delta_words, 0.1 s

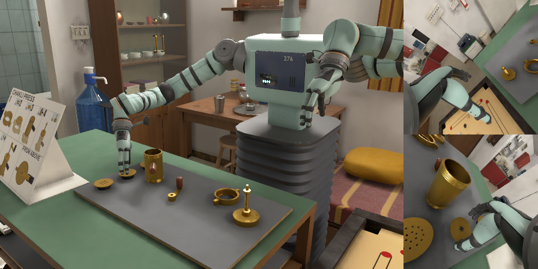R -248 443 987, 0 100 -2, 6 -2 -100, 65, tips 13 0 105, 20 78 105, 5 78 105. L 260 217 750, 0 100 0, 64 0 77, 81, tips 13 10 103, 20 -89 104, 5 -89 105. Base. Camera 494, 0 32 95, 100 1 0

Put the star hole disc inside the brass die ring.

R down 14 tipaway 0 close 1t500500500i500500500m500501500 L right 0t500500500i500500500m500500500 B500500500
